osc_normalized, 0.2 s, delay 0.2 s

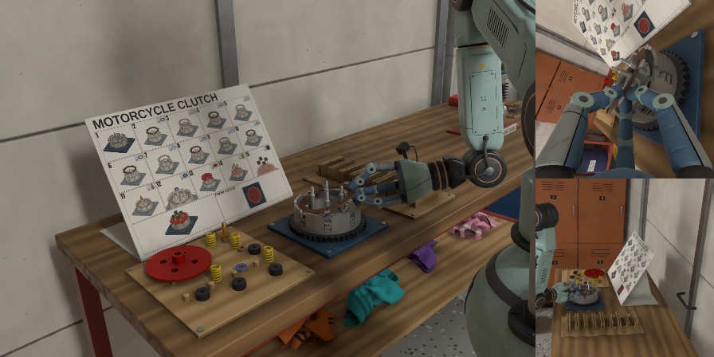R 389 -39 925, 71 67 -19, -14 -13 -98, 2, tips 0 -11 147, 7 5 146, -6 5 146. Base. Camera -214 694 1334, 72 -59 -37, -65 -75 -6

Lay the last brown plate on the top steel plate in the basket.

[-0.034, -0.022, 0.004, -0.092, 0.085, -0.001, 0.63, 0.000, -0.028, -0.003, 0.021, 0.013, 0.000, -0.039, 0.014, 0.003, 0.000, 0.000, 0.000]
